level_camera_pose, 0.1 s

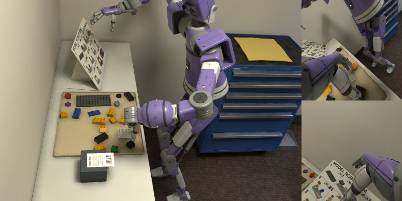R -185 784 1621, -38 92 -10, -89 -39 -23, 96, tips 15 -12 123, 21 106 124, 4 106 125, -13 107 122. L 38 1061 1084, -1 100 0, -9 0 -100, 71, tips 15 -4 125, 24 -90 126, 6 -90 125, -10 -40 66. Base. Camera 1990, 7 62 78, 99 -11 0
R454696655462592490411461477096t500500500i500500500m500500500r500500500 L509765521499600500491500400071t500500500i500500500m500500500r500500500 B500500500

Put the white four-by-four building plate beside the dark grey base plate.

Li500501500r500500499 B520470525
